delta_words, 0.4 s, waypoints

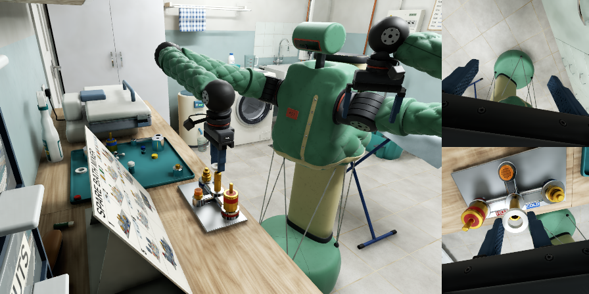R -1 389 743, 0 100 0, -43 0 90, 38. L 415 228 743, 0 100 1, -96 0 29, 110. Base. Camera 1384, 1 41 91, 100 -2 0

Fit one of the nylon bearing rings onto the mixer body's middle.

R right 2 down 8 near 1 tipaway 0 close 10 L left 1 away 1 tipaway 0 B500500500
